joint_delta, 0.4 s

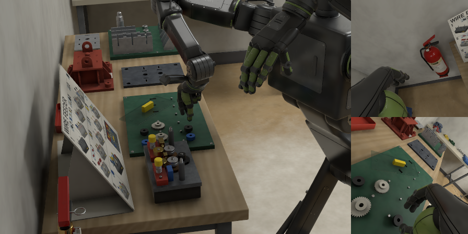R joints 109 50 -130 136 -93 100 8, 283 -296 938, -1 1 -100, -27 -96 0, 30, tips 15 24 124, 23 69 125, 7 69 125, -10 41 62, -21 39 56. L joints 128 54 -80 113 95 -100 60, 402 211 1279, 0 0 -100, -100 0 0, 96, tips 15 12 123, 21 -106 124, 4 -106 125, -13 -107 122, -28 -104 102. Torso joints 447. Base. Camera 1109 1028 1766, -45 -76 -47, -85 53 -4

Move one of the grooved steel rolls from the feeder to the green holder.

R499499500500500500501505t500493502i499509502m499493496r500500501l501499501 B500500500
